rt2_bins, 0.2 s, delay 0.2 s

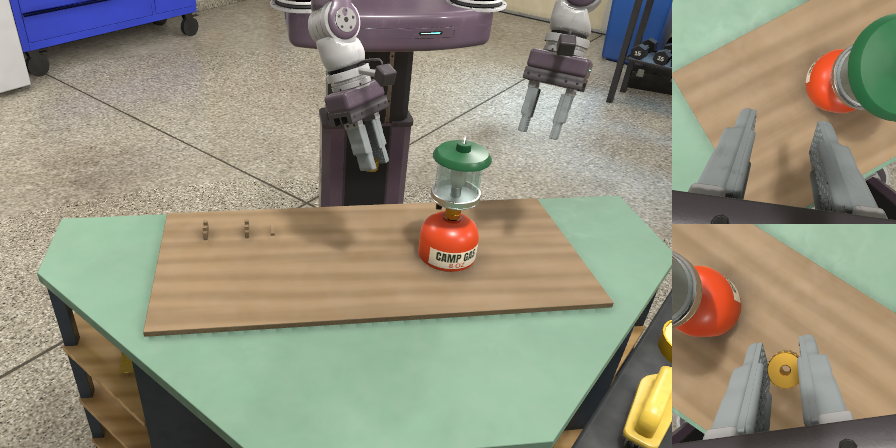R 499 -102 234, 31 28 -91, 68 -74 1, 24. L 485 183 275, 29 -23 -93, -62 -79 1, 42. Base. Camera 1385 -281 711, -82 11 -56, 12 99 3

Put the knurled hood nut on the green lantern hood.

0 121 163 143 128 128 141 255 128 128 128 128 128 128 142 128 128 128
